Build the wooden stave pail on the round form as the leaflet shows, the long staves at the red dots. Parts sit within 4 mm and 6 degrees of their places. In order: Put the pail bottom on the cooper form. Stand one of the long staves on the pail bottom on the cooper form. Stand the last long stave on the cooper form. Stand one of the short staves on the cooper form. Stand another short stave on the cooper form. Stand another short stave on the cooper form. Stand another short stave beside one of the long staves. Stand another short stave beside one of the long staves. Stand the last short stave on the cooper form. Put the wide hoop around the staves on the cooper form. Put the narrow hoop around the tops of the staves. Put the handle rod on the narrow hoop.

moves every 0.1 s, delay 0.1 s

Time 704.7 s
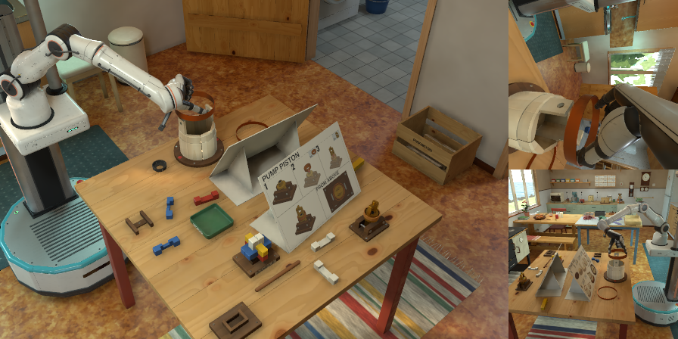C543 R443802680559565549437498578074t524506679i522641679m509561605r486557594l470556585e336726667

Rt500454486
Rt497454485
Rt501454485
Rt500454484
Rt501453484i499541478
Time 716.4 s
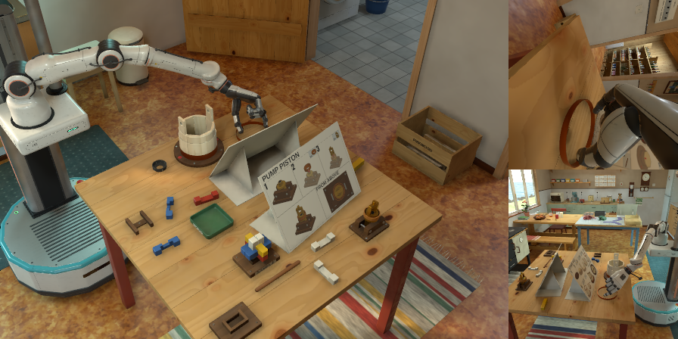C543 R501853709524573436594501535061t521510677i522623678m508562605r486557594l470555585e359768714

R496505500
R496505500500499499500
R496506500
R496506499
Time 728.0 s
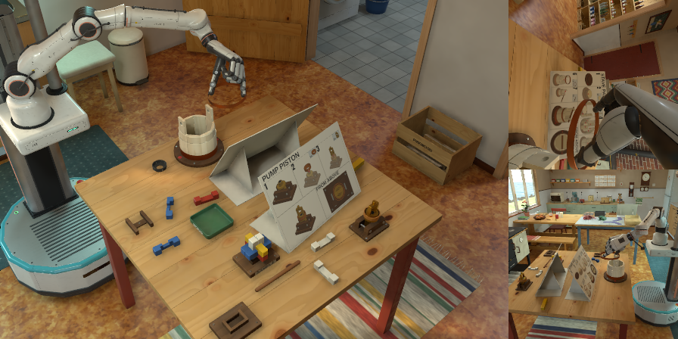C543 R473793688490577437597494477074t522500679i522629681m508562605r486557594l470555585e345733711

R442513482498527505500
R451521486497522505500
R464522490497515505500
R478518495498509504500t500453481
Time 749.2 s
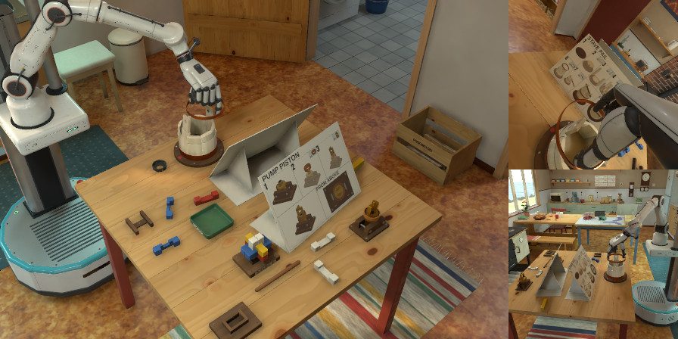C543 R453809685494600493581501441073t522501678i522629680m509562605r486557594l470555585e327712699

R498508500
R498506500
Ri500531492
hold
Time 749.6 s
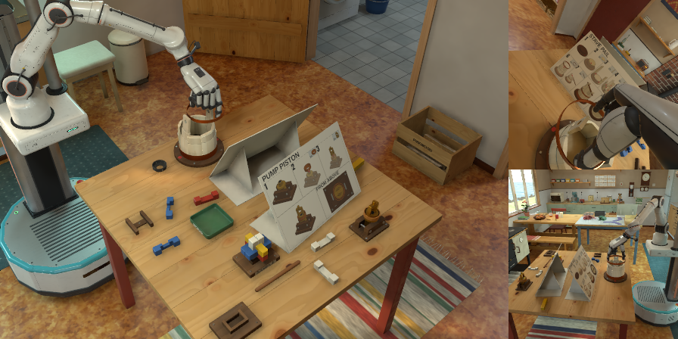C543 R453812685494600493581501441073t522501678i522629680m509562605r486557594l470555585e328713699

Ri500531491
Ri500532490
hold
Ri500534490
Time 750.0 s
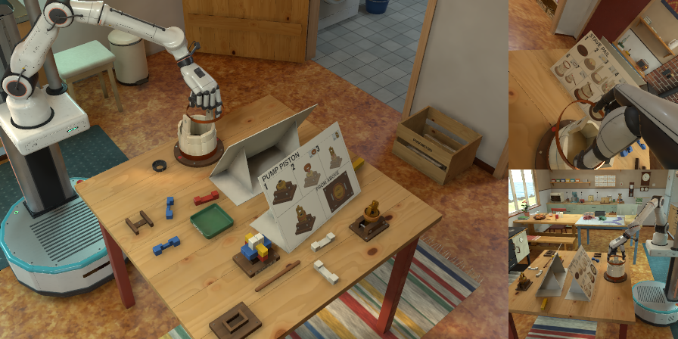C543 R453813685494600493581501441074t522500678i522628680m509562605r486557594l470555585e328713699

hold
Ri499534491
hold
Ri499533491
hold
hold
Ri500534490
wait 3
Ri499533491
hold
hold
Ri500532492
hold
hold
R496500499
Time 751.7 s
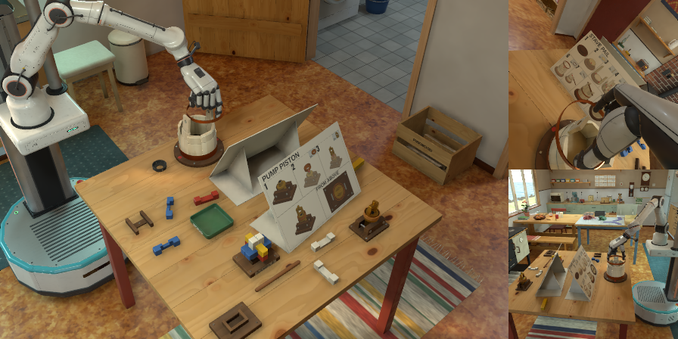C543 R453813685494600493581501441074t522500678i522628679m509562605r486557594l470555585e328713699

R495500498500500499500
R494499497
R493499497
R494500498t501467490
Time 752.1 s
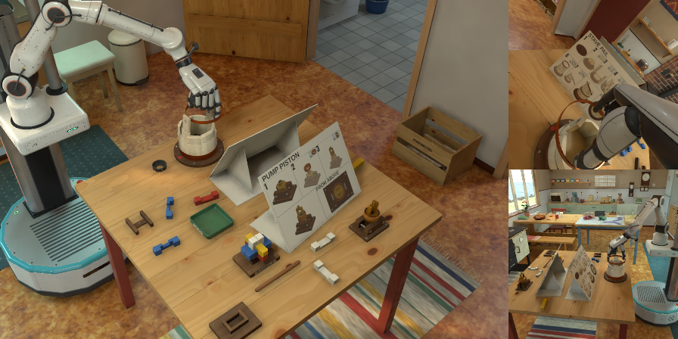C543 R452812684495600493581500441074t522500678i522628679m509562605r486557594l470555585e326712698

R494500498i499531492
R494500497
R494500497
R494500498
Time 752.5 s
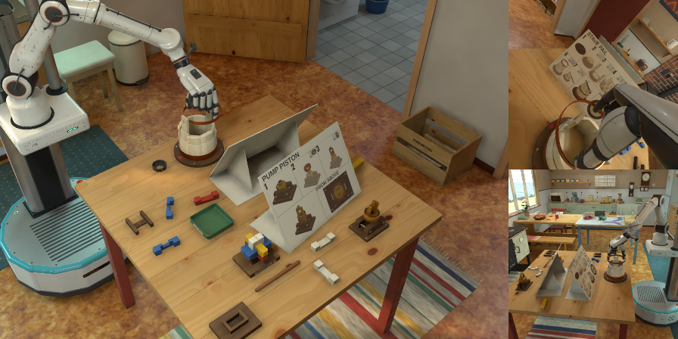C543 R450813682495600493581500441074t522500678i522628680m509562605r486557594l470555585e325711698

R494499498i499532491
R494499497
R494500497499500499500
R494500498t501467489
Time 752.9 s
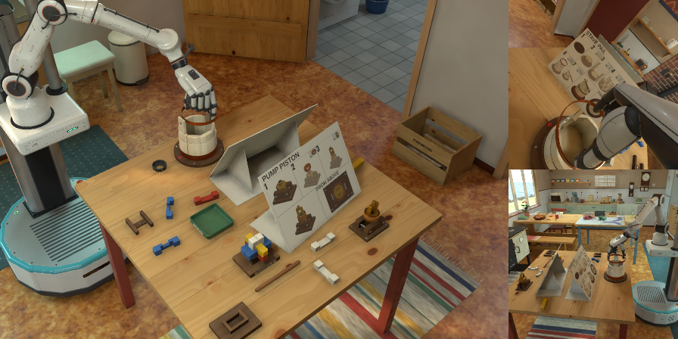C543 R448812681495600493581500441074t522500678i522627679m509562605r486557594l470555585e323709697

R495500498i500533491
R496500499
hold
Rt501468490
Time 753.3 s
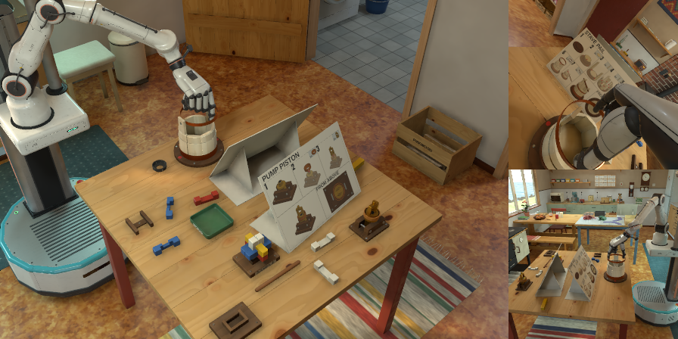C543 R447813680496600492581499441074t522500677i522628679m509562605r486557594l470555585e322709697

Rt501468491
Rt501469491
hold
hold
Rt501469491i500532492
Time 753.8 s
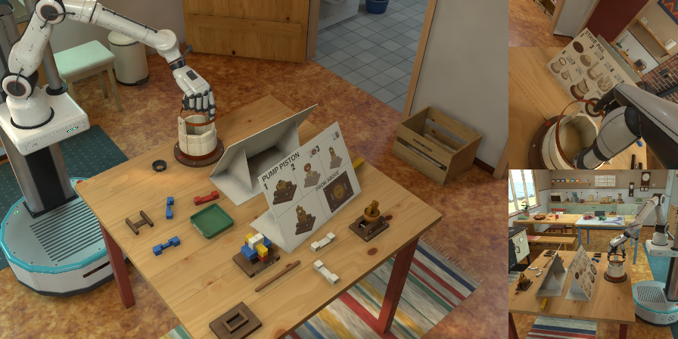C543 R447812680496600492581499441073t523500678i522628679m509562605r486557594l470555585e322709697

hold
Rt501469491
Rt501469491i500531491
hold
Ri500532490
Ri500533490
hold
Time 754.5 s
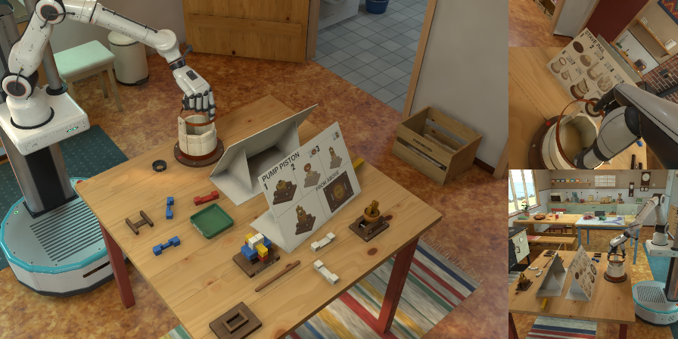C543 R447812680496600492581499441073t523502678i522629679m509562605r486557594l470555585e322709697

hold
Rt501469491
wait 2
Rt501469492
hold
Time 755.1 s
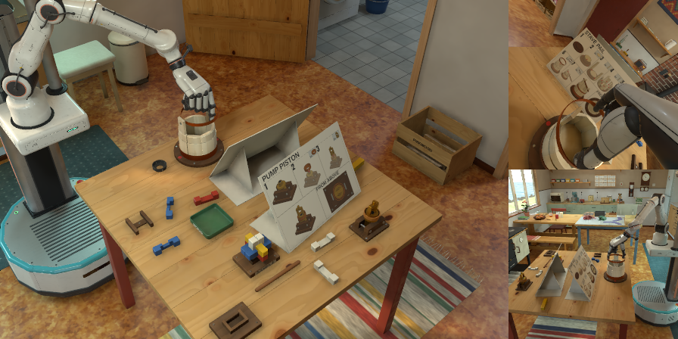C543 R447812680496600492581499441072t523502678i522630679m509562605r486557594l470555585e322709697

hold
Rt501469491
hold
hold
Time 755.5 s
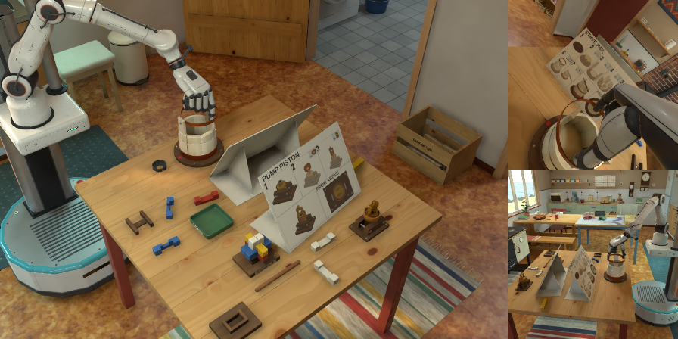C543 R447812680496600492581499441072t523502678i522630679m509562605r486557594l470555585e322709697

hold
Rt501468492
hold
Rt501469492
Rt501469491
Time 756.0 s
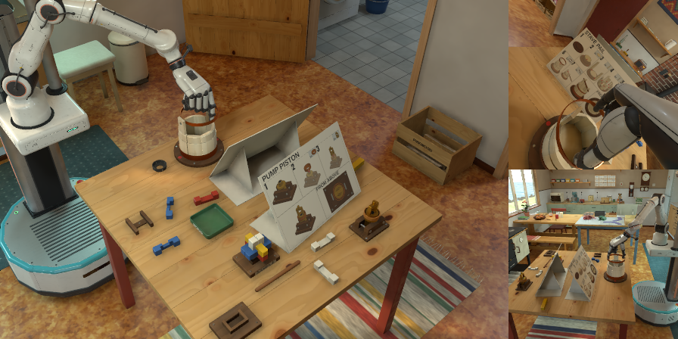C543 R447812680496600492581499441072t523502678i522630679m509562605r486557594l470555585e322709697

R499498501i499531491
R500496502500500501500t500468491
R499492502
R498488502i500531491
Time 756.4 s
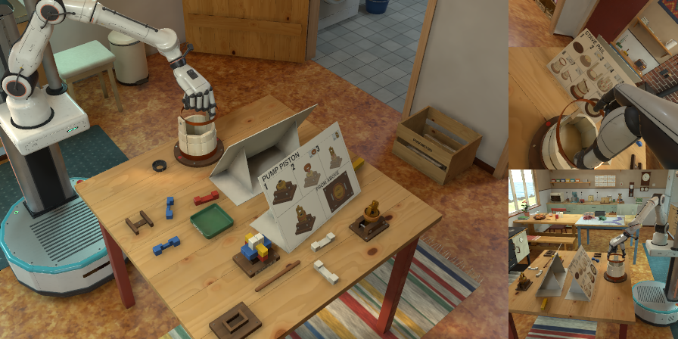C543 R447811681495600492581500441072t523502678i522630679m509562605r486557594l470555585e322709697

R496486500
R495487498501500499500
R491492494503500498500
R488497491503500496500
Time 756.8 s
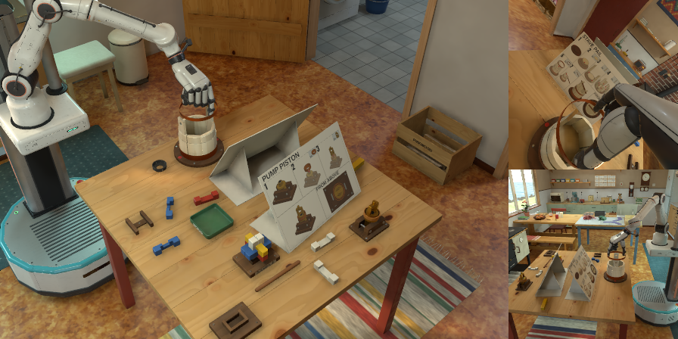C543 R446806680496600493581500441072t523502678i522630679m509562605r486557594l470555585e320707697

R487500491503501496500
R489502494503501497500
R494504498i501530491
R496506499
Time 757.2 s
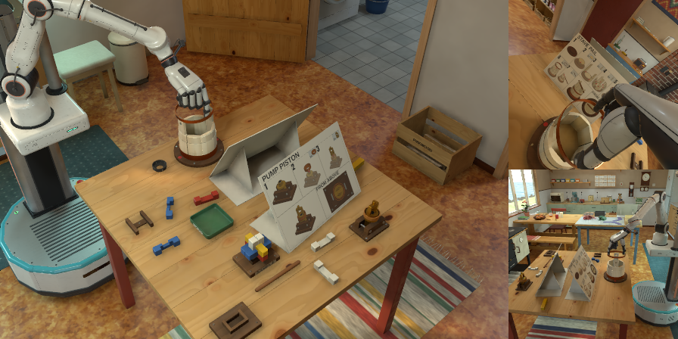C543 R442806677501600498580498441072t523502678i522630679m509562605r486557594l470555585e314704695

R498506500
R498505500i500530492
hold
Ri500529493
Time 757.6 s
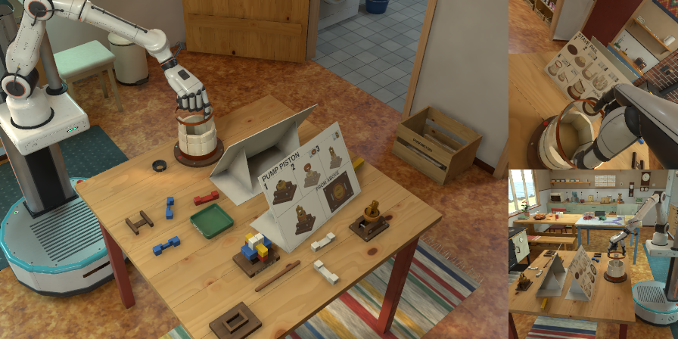C543 R442808677500600498580498441072t523502678i523630679m509562605r486557594l470555585e314704695

Ri500528493
Ri499527493
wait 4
Ri500527493
hold
hold
hold
Ri500526493
hold
hold
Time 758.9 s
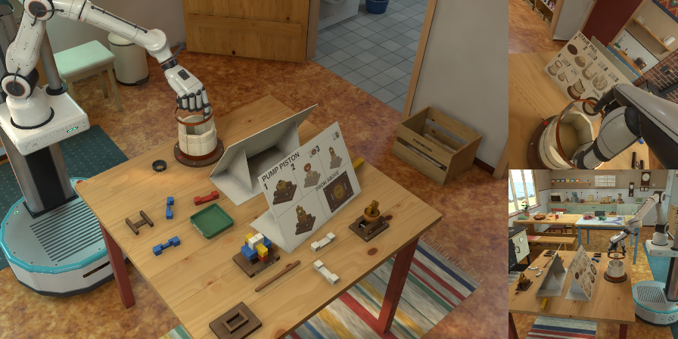C543 R442808677500600498580498441073t523501678i522629679m509562605r486557594l470555585e314704695

Ri500527494
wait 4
Ri500528493
hold
hold
Ri499529493
hold
Ri499530492
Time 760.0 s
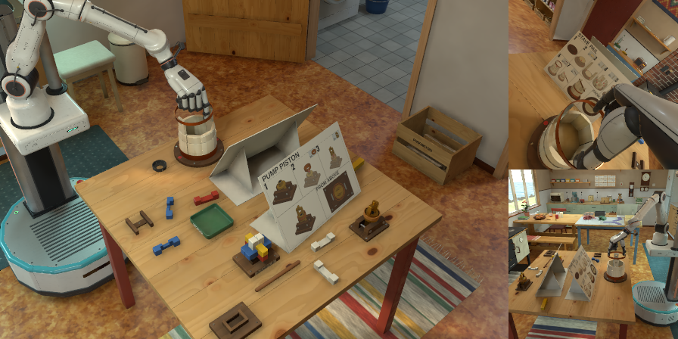C543 R442808677500600498580498441073t523500677i522628680m509562605r486557594l470555585e314704695

hold
Ri500532490
Rt501471492
Ri500532491
hold
